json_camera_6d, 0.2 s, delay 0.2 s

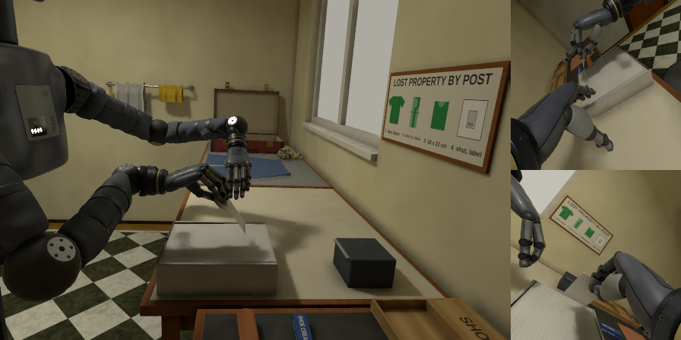R -80 64 803, 75 62 21, 65 -74 -14, 0, tips 15 40 124, 21 51 126, 5 52 125, -12 47 121, -28 49 110. L -72 63 1003, -4 99 12, -11 -12 99, 96, tips 15 12 123, 21 -105 124, 4 -106 126, -13 -107 121, -28 -103 103. Base. Camera 442, 5 -97 -23
{"right": {"position": [-0.080, 0.064, 0.803], "rotation": [-0.067, -0.238, 0.969, 0.654, -0.744, -0.138], "gripper": 0.000, "thumb": [0.015, 0.040, 0.124], "index": [0.021, 0.051, 0.126], "middle": [0.005, 0.052, 0.125], "ring": [-0.012, 0.047, 0.121], "little": [-0.028, 0.049, 0.110]}, "left": {"position": [-0.072, 0.063, 1.003], "rotation": [-0.993, -0.031, -0.118, -0.114, -0.122, 0.986], "gripper": 0.096, "thumb": [0.015, 0.012, 0.123], "index": [0.021, -0.105, 0.124], "middle": [0.004, -0.106, 0.126], "ring": [-0.013, -0.107, 0.121], "little": [-0.028, -0.103, 0.103]}, "base": [0.000, 0.000, 0.000]}

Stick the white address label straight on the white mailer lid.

{"right": {"position": [-0.075, 0.064, 0.807], "rotation": [-0.063, -0.238, 0.969, 0.655, -0.743, -0.140], "gripper": 0.000, "thumb": [0.016, 0.048, 0.121], "index": [0.020, 0.045, 0.123], "middle": [0.004, 0.049, 0.123], "ring": [-0.012, 0.048, 0.121], "little": [-0.028, 0.049, 0.110]}, "left": {"position": [-0.069, 0.063, 1.006], "rotation": [-0.993, -0.031, -0.118, -0.113, -0.113, 0.987], "gripper": 0.096, "thumb": [0.015, 0.012, 0.123], "index": [0.021, -0.106, 0.124], "middle": [0.004, -0.106, 0.125], "ring": [-0.013, -0.106, 0.121], "little": [-0.028, -0.105, 0.103]}, "base": [0.000, 0.000, 0.000]}
